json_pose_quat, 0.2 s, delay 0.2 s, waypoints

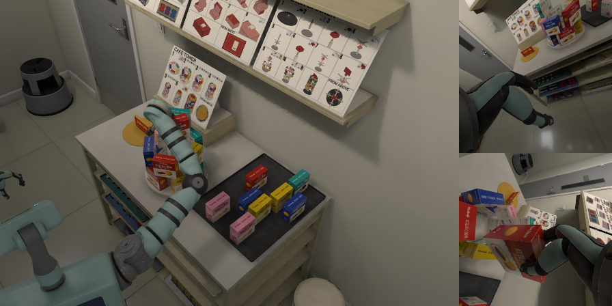R 542 -541 421, -1 -56 -83, 100 -2 1, 41, tips 13 12 104, 18 65 105, 3 65 105. L 613 108 255, -14 -12 -98, -65 76 0, 61, tips 12 -3 104, 18 -76 105, 3 -76 105. Base. Camera -643 -211 1417, 65 -31 -69, -43 -90 1
{"right": {"position": [0.542, -0.541, 0.421], "rotation": [0.206, 0.684, 0.669, -0.206], "gripper": 0.041, "thumb": [0.013, 0.012, 0.104], "index": [0.018, 0.065, 0.105], "middle": [0.003, 0.065, 0.105]}, "left": {"position": [0.613, 0.108, 0.255], "rotation": [0.089, 0.346, -0.934, 0.033], "gripper": 0.061, "thumb": [0.012, -0.003, 0.104], "index": [0.018, -0.076, 0.105], "middle": [0.003, -0.076, 0.105]}, "base": [0.000, 0.000, 0.000]}

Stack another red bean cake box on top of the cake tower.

{"right": {"position": [0.545, -0.546, 0.395], "rotation": [0.208, 0.682, 0.669, -0.209], "gripper": 0.026, "thumb": [0.013, 0.026, 0.103], "index": [0.018, 0.057, 0.104], "middle": [0.004, 0.059, 0.105]}, "left": {"position": [0.614, 0.109, 0.255], "rotation": [0.090, 0.346, -0.933, 0.034], "thumb": [0.012, -0.002, 0.104]}}
